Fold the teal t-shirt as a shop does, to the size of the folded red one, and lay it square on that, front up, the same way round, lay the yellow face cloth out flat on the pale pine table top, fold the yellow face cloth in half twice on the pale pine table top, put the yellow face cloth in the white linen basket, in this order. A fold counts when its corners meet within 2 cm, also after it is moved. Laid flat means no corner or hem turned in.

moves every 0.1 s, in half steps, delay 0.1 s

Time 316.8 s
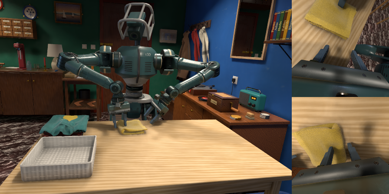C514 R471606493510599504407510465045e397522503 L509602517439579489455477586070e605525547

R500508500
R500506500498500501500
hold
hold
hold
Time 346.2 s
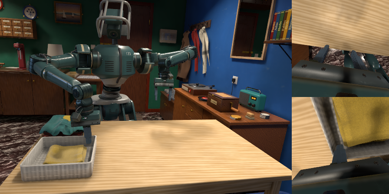C514 R446599432507600501402507482000e380524469 L530572524502599486401500488070e577502587

R485486497499500507500
R484492495
R484496495500500504500
R482500496500500504500
R482502496498500505500
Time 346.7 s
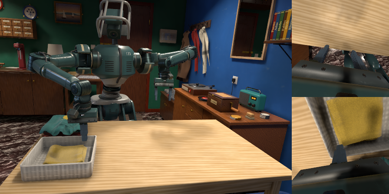C514 R442597431503600501402503482000e379522470 L530572524502599486401500488070e577502587

R482504496
R484504495499500503500
R487506498
R493504499
R497502499
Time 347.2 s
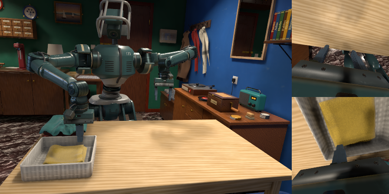C514 R437598430500600500402500482000e377523470 L530572524502599486401500488070e577502587

hold
hold
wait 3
R500504500
R500508500
R500510500
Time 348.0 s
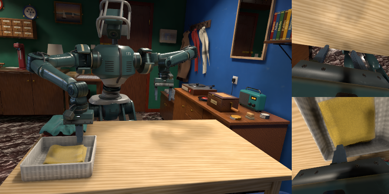C514 R437599430500600500402500482000e377523470 L530572524502599486401500488070e577502587

R500510500
R500510500
R500510500
R500508500
R500508500
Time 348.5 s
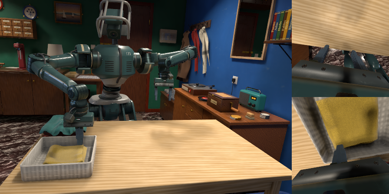C514 R438602430500600500402500482000e378524470 L530572524502599486401500488070e577502587

R500508500
R499510498
R499510498
R500510500
R500508500
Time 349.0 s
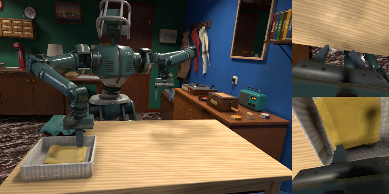C514 R438604430500600500402500482000e378525470 L530572524502599486401500488070e577502587

R500508500e503496498
R500510500
R500508500
R500508500
R500510500
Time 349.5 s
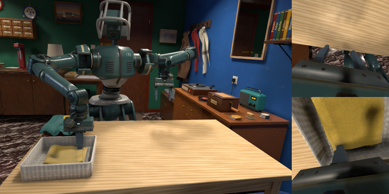C514 R437606430500600500402500482000e379525470 L530572524502599486401500488070e577503587

R500508500
R500500500
hold
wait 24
R500500500
R500494500
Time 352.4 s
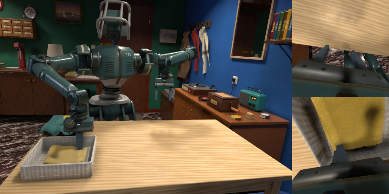C514 R437606430500600500402500482000e379525470 L530572524502599486401500488070e577503587

R500486500
R500480500
R500476500
R500474500500500500511
R501476497
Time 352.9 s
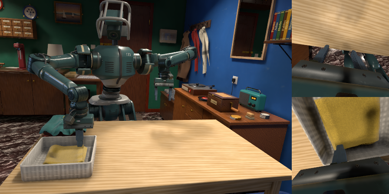C514 R437602430500600500402500482000e378523470 L530572524502599486401500488070e577503587

R503480494500500500521
R508482489
R511482483498500501514
R512484477
R515486473499500498510
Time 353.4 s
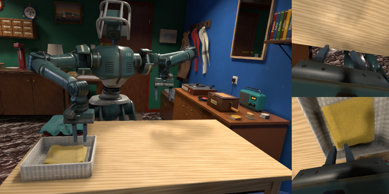C514 R439597427500600499402500482030e380522470 L530572524502599486401500488070e577503587

R515490473
R514494476
R508496482498500501500
R505498488
hold
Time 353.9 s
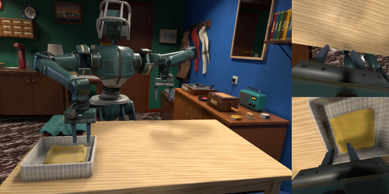C514 R442594420500600498402500482040e386522468 L530572524502599486401500488070e577503587

R502500499500500500503
hold
hold
hold
hold
R497500502500500500497e496490500 Le500488496
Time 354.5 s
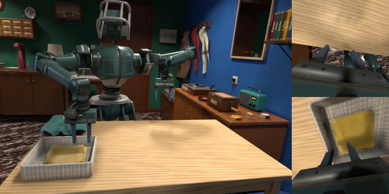C514 R443594420500600498402500482043e387522468 L530572524502599486401500488070e577503587

R490500506500500500488
R480502509500498500500
R471504514502498499486
R467500514502498499500
R463498516500498500488
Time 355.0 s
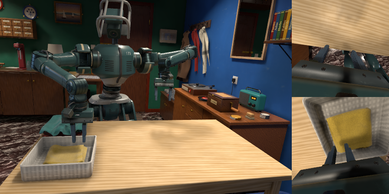C514 R438594422500600499402500481020e380520469 L530573524502599486401500488070e577502586

R463500516501498502500
R464502513503498501489
R464502513502498499500
R462502514502498499500
R459504513
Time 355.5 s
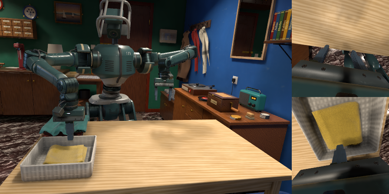C514 R428594426500600500402500479000e370520473 L530572524502599486401500488070e577502586

R457508513
R460514511
R464518509
R477522504
R489524501
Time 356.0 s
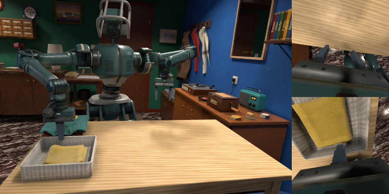C514 R417598429501600500402501479000e362521476 L530572524502599486401500488070e577502586

R496520500
R500514500
R500508500
hold
hold
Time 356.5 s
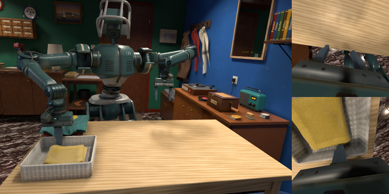C514 R416602429500600500402501479000e363522476 L530572524502599486401500488070e577502586

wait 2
R500504500498498501500
R501508502
R501508502
R500508500
R500508500
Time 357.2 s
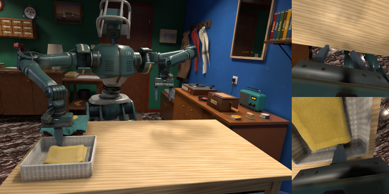C514 R416603430500600500402500478000e363523476 L530572524502599486401500488070e577502586

R500508500
R502506499
R502506499
hold
hold
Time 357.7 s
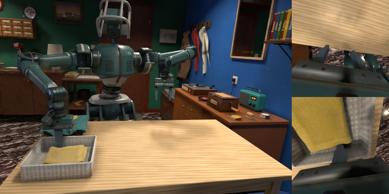C514 R416605429500600500402500478000e363524476 L530572524502599486401500488070e577502586

hold
R497500499
hold
R496500500
R495500498500502500500
R492500498
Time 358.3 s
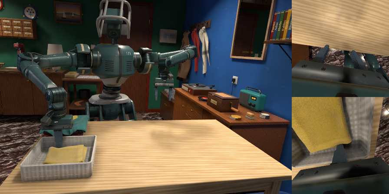C514 R416605429500600500402500478000e363524476 L530572524502599486401500488070e577502586

R493500499
R493500499
R495500498
R492500498
R493500499
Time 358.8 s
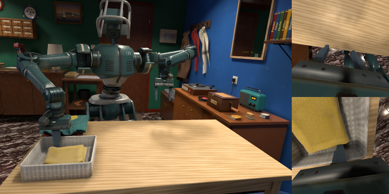C514 R414605429500600500402500479000e362524477 L530572524502599486401500488070e577502586

R495500498
hold
hold
hold
R500496500
R501490502
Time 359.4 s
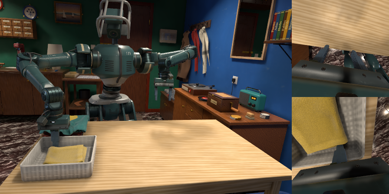C514 R413605429500600500402500479000e361524477 L530572524502599486401500488070e577502586

R501484502501498502500
R501480502
R506484503502498499500
R513490507
R520494507
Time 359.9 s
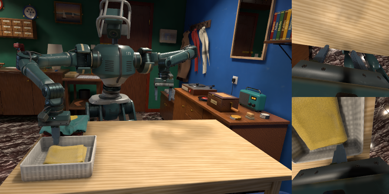C514 R414601430500600501403500477000e361522477 L530572524502599486401500488070e577502586

R526496506e512492493
R526500506
R524504505
R521508504
R517512502
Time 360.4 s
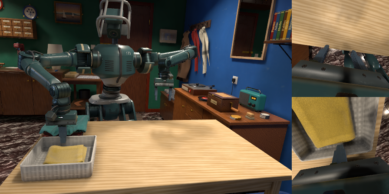C514 R421601431500600501403500477000e365522475 L530572524502599486401500488070e577501586

R513512502
R508510502
hold
hold
hold
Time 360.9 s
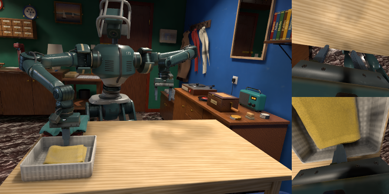C514 R423603432500600501403500477000e366523474 L530572524502599486401500488070e577501586

hold
R499504498498498501500
R501506497
R502508499
R500506500
R500506500
R500506500
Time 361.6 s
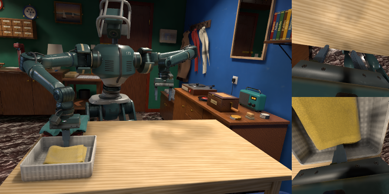C514 R423605431499600500403499476000e367523474 L530572524502599486401500488070e577501586

R500508500
R500508500
R500506500
R500506500
hold
